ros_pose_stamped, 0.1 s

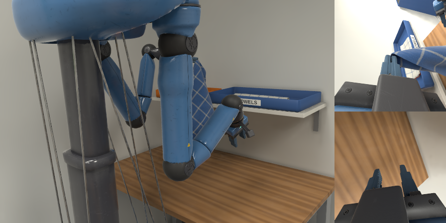R 473 -173 241, 58 24 -78, 81 -25 52, 43. L 492 61 570, 43 -88 -21, -9 19 -98, 2. Camera -565 -805 623, 69 69 -20, 70 -71 -5
right_pose: {position: {x: 0.4729, y: -0.1728, z: 0.2405}, orientation: {x: 0.725, y: 0.605, z: 0.315, w: 0.098}}
right_gripper: {position: 0.0429}
left_pose: {position: {x: 0.4917, y: 0.0607, z: 0.5700}, orientation: {x: -0.177, y: 0.757, z: -0.613, w: 0.142}}
left_gripper: {position: 0.0019}

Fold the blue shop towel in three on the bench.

right_pose: {position: {x: 0.4731, y: -0.1728, z: 0.2582}, orientation: {x: 0.725, y: 0.605, z: 0.314, w: 0.098}}
left_pose: {position: {x: 0.4912, y: 0.0602, z: 0.5887}, orientation: {x: -0.177, y: 0.757, z: -0.613, w: 0.143}}
left_gripper: {position: 0.0000}
